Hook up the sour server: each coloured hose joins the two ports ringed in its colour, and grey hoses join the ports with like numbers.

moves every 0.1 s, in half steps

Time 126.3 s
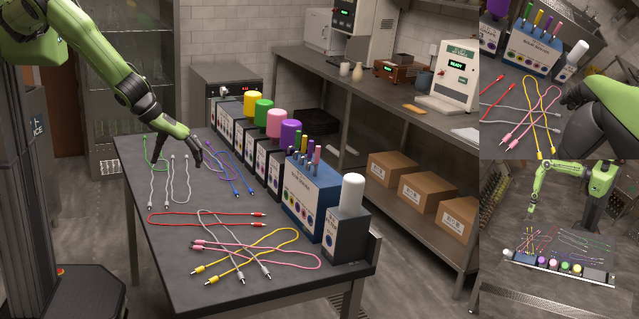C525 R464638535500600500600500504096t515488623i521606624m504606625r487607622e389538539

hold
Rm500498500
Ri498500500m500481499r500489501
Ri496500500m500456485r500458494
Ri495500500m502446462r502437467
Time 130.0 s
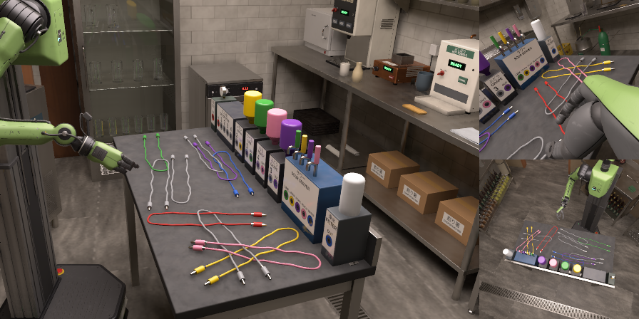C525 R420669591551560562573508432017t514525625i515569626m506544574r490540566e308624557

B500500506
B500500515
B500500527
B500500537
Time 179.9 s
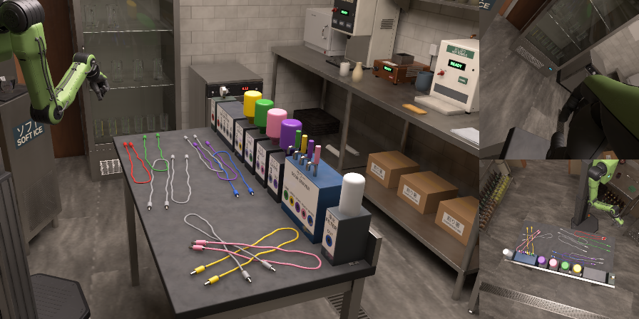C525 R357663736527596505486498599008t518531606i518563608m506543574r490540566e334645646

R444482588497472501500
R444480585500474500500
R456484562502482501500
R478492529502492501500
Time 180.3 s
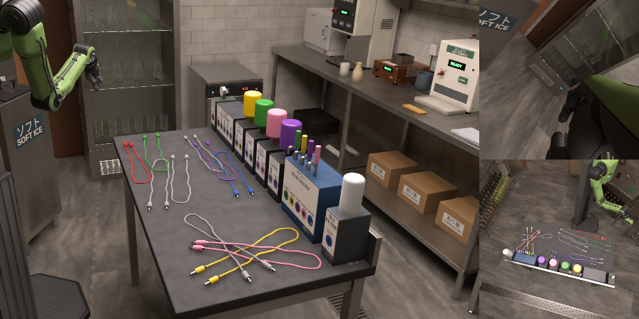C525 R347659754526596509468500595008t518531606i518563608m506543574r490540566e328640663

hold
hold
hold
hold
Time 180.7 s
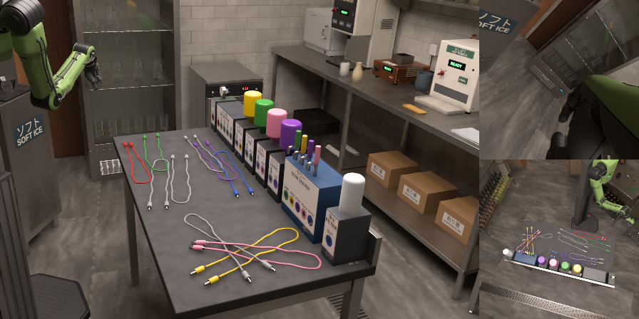C525 R346659754525596509467499595008t518531606i518563608m506543574r490540566e328640664

hold
hold
hold
hold
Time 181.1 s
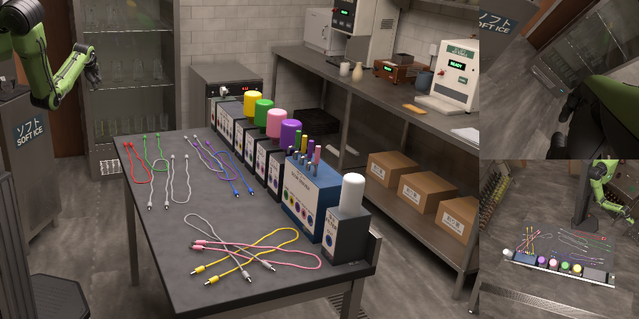C525 R346659755525596509468499595008t518531606i518563608m506543574r490540566e328640664

hold
hold
B500500498
B500500492
B500500482
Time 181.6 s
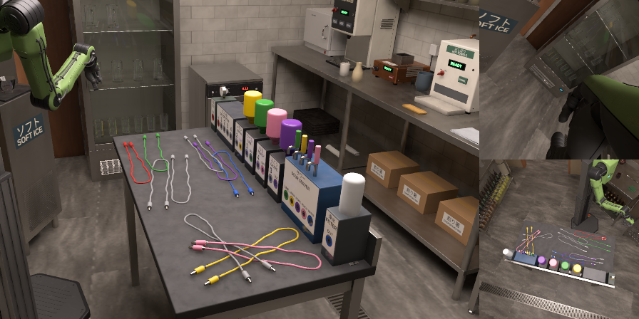C525 R347659754526596509468499595008t518531606i518563608m506543574r490540566e328640663

B500500472
R501500498 B500500463
R501500498 B500500455
R501500498 B500500447
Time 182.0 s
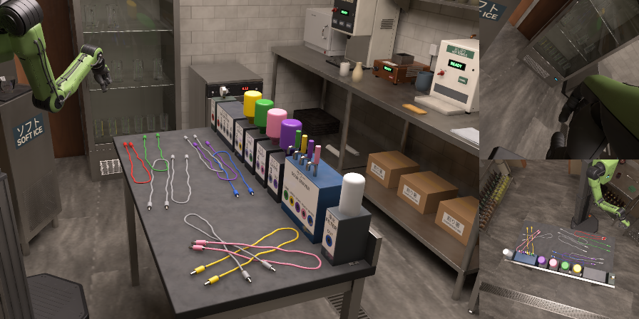C525 R361659747526596506479499598008t518531606i518563608m506543574r490540566e332640659

R501500498500500500500 B500500441
B500500434
B500500430
B500500426
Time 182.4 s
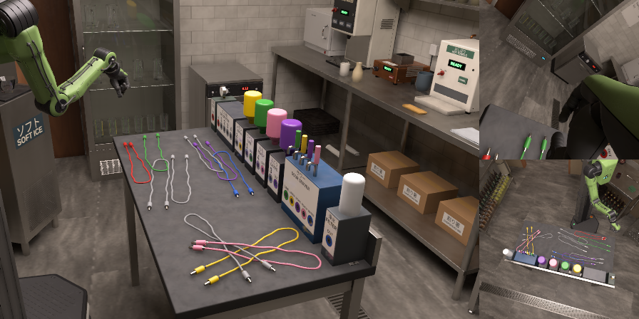C525 R384659730527596501498500600008t518531606i518563608m506543574r490540566e338640649

R501498498 B500500423
B500500420
B500500419
R500500500 B500500420
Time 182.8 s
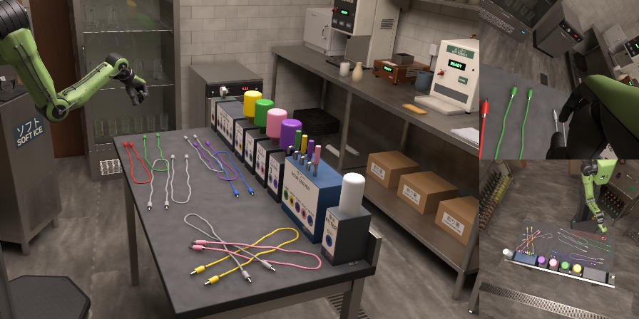C525 R407659704527596494522500597008t518531606i518563608m506543574r490540566e343640636

B500500421
B500500424
B500500427
B500500432
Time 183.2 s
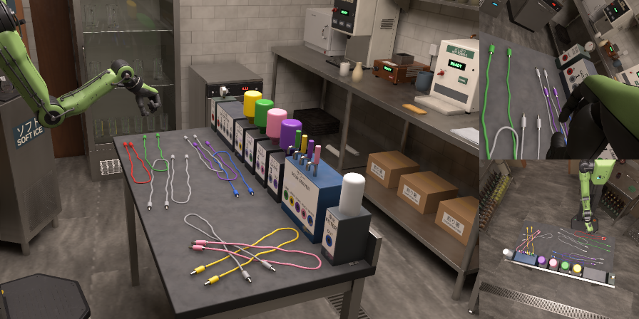C525 R422659674525596488544500590008t518531606i518563608m506543574r490540566e345640623

B500500438
B500500445
B500500452
R501500503 B500500459
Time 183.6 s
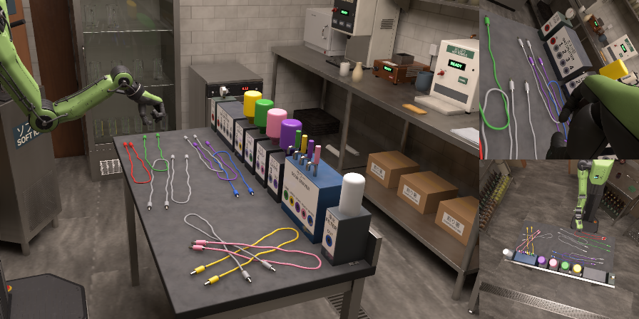C525 R429659650522596484559500581008t518531606i518563608m506543574r490540566e344640613

B500500468
B500500477
B500500487
R499500502 B502500496
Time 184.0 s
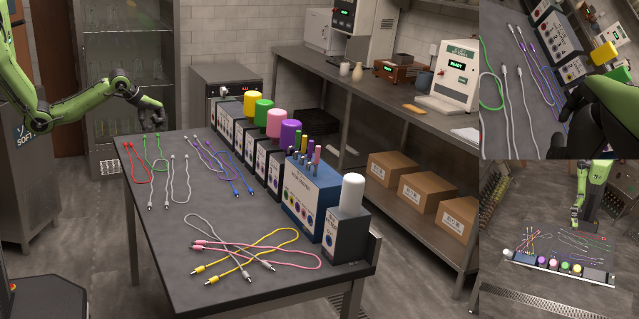C525 R431659639521596483565499576008t518531606i518563608m506543574r490540566e343640609

B509500505
B521500513
B535501521
B547501527
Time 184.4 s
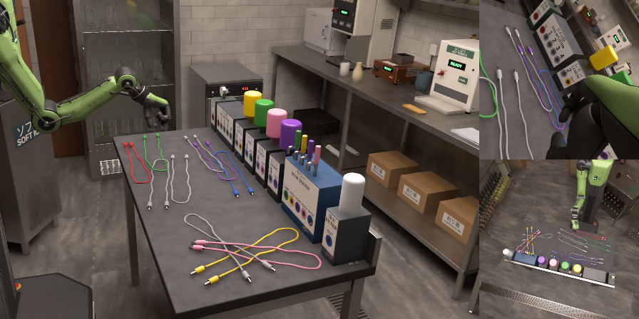C525 R437658646522596484562499578008t518531606i518563608m506543574r490540566e351640614

R511506505 B555501529
B559502532
B561502534
B559502531
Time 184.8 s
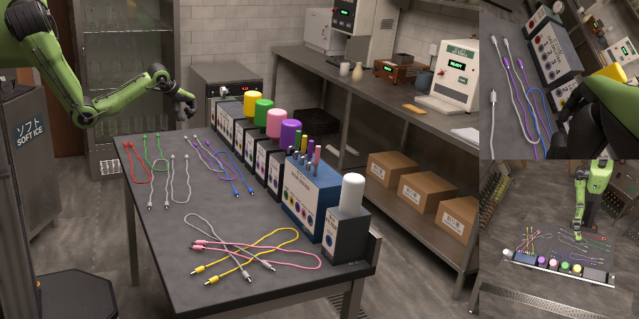C525 R459659670523596486554499584008t518531606i518563608m506543574r490540566e376640628

B554501528
B545501525
B535501519
B522501512
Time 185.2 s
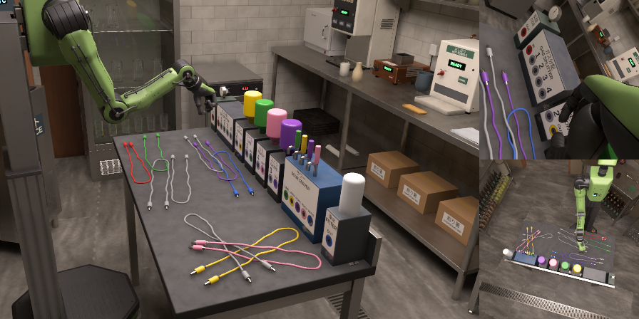C525 R476660689524596487548500588008t518531606i518563608m506543574r490540566e395640641

B509500504
hold
hold
hold
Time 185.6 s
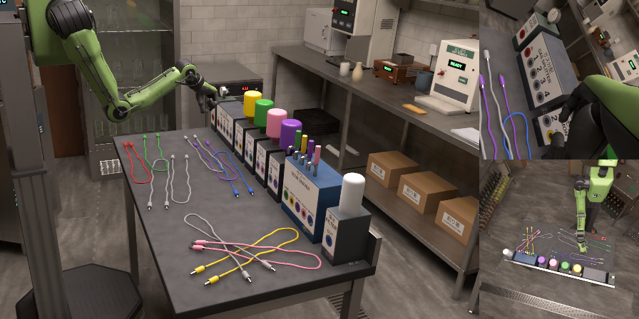C525 R476659691524596488547499588008t518531606i518563608m506543574r490540566e397640643

hold
R503502502
hold
hold
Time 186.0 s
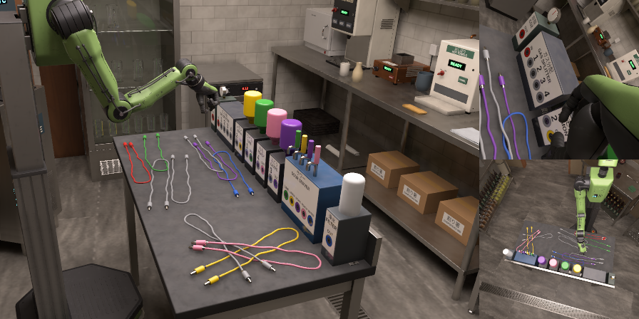C525 R477659691524596488547500588008t518531606i518563608m506543574r490540566e397640643

hold
R500508500e500508500
R502522501e500522500
R502536501e500536500
